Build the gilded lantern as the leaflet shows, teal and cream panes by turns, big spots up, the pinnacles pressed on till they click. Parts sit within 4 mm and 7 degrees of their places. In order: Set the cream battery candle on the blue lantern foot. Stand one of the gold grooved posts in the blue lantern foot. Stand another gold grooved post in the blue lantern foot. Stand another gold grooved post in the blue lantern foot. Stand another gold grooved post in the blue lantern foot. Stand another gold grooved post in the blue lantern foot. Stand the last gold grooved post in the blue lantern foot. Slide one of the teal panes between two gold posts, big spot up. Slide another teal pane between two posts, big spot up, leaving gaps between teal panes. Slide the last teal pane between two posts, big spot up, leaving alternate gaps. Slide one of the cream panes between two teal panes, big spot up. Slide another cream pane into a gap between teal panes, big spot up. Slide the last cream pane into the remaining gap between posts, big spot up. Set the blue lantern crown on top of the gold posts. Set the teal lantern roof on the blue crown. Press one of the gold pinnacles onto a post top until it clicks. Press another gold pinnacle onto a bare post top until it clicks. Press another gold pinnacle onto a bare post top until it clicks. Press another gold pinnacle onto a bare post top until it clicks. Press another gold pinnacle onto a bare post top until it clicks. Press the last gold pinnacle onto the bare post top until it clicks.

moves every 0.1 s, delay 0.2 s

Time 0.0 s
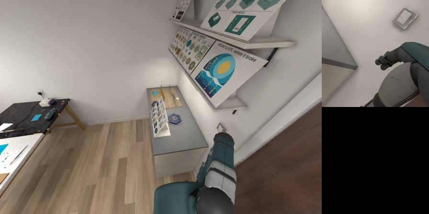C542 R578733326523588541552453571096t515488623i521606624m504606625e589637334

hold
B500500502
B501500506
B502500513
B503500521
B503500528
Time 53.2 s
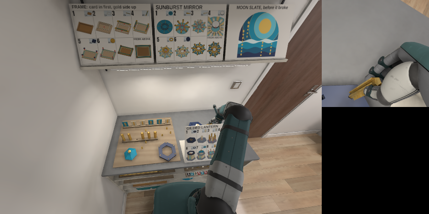C542 R614694411449583521586551505005t515537624i524557625m506558625e581583332

R487497503501501500500m500504500
R487497504501501500500m500502500
R487498503501501500500t500495500i500504500m500502500
R487499503502501500500m500503500
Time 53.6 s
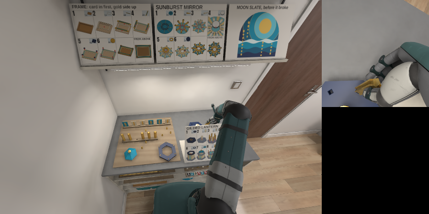C542 R609692412449583523586551505014t515533624i524561625m506562624e578580332

R488500504502501500500t500495500i500504500
R492502502m501502501
R497504501501500500500t501494501i500506501m501506501
R500504500
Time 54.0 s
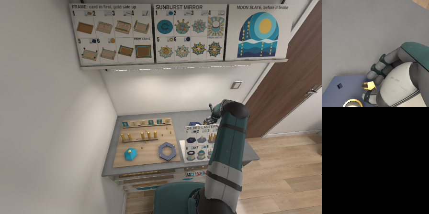C542 R604692414449582526586551505022t514529624i524565625m506565624e576579333

R500503500i500504500
R500502500t500498500
hold
hold
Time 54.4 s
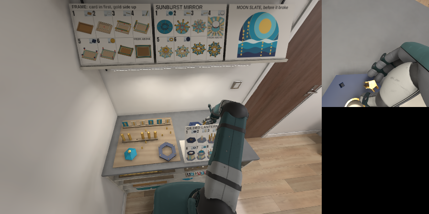C542 R603693414450582526586551505032t515524625i524570626m507571625e576580333

hold
R500496500
R500492500
R498486499500499500500
R494481499499496499500t500498500i500501500m500502500
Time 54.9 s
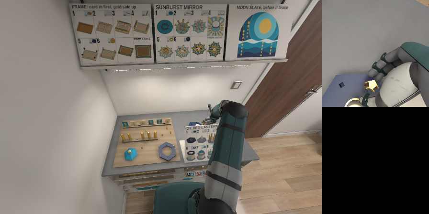C542 R603693414450582526586551506033t515523624i524571625m507571625e576579333

R484479498498489498500
R473480497497481497500i500501500
R459485495496471495500
R446491494496464494500m500493499
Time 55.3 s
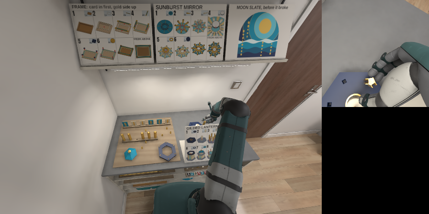C542 R599685413449584520586549514038t515522624i524573626m507575626e572573330

R433496494495459493500m500479497
R424500495494457493500m501464496
R423501497495456493500m502477496
R435499494496456494500m501498500
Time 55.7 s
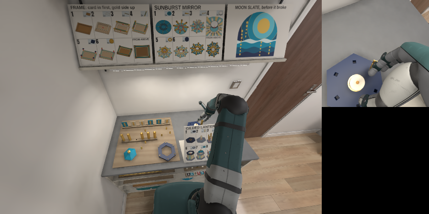C542 R579681409455588489572544554040t515521624i524572625m506579626e561567330

R440498492496457494500m501505502
R440497492497457494500
R439498492497457494500
R440498490498457494500
